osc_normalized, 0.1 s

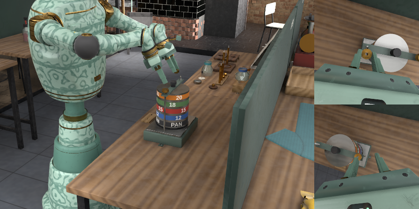R 512 -43 342, 39 22 -89, 48 -88 -1, 48. L 474 210 308, 50 0 -87, -1 -100 -1, 29. Base. Camera 1080 -1500 888, -35 85 -39, 92 39 2

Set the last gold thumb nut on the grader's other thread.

[0.000, 0.000, 0.000, 0.000, 0.000, 0.000, 0.13, 0.048, 0.003, -0.009, 0.000, 0.000, 0.000, 0.66, 0.000, 0.000, 0.000]
